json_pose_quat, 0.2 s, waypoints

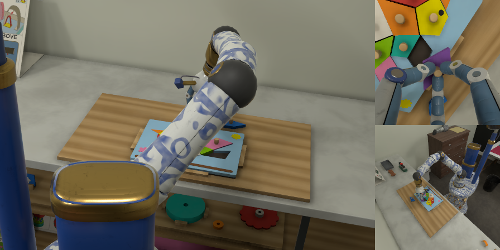R 544 -213 880, 18 20 -96, 96 -23 13, 9, tips 0 -12 146, 11 6 146, -11 7 146. Base. Camera -717 -37 1643, 84 -10 -53, -8 -99 6
{"arm": {"position": [0.544, -0.213, 0.880], "rotation": [0.022, -0.771, -0.621, -0.135], "gripper": 0.009, "thumb": [0.000, -0.012, 0.146], "index": [0.011, 0.006, 0.146], "middle": [-0.011, 0.007, 0.146]}, "base": [0.000, 0.000, 0.000]}

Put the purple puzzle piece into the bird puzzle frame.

{"arm": {"position": [0.524, -0.215, 0.878], "rotation": [0.050, -0.629, -0.766, -0.122], "gripper": 0.000, "thumb": [0.000, -0.010, 0.145], "index": [0.008, 0.005, 0.145], "middle": [-0.008, 0.005, 0.144]}, "base": [0.000, -0.001, 0.000]}
